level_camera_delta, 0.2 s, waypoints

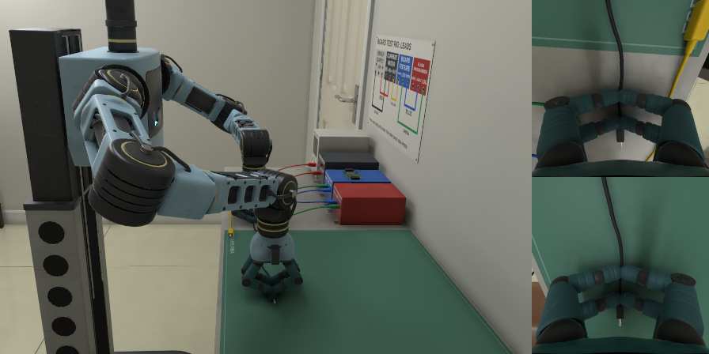R 25 516 793, 1 100 0, 99 -1 10, 0, tips 19 -5 110, 19 7 110, -19 6 108, -19 -6 108. L -20 516 1122, 0 100 0, -99 0 -12, 0, tips 19 5 109, 19 -7 109, -19 -6 107, -19 6 107. Base. Camera 509, 1 33 95, 100 -3 0

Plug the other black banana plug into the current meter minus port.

R500499500500500500500t500504498i500494497m500497499r500503499 L501499500500499500500t500497498i500505497m500502499r500499499 B500500500
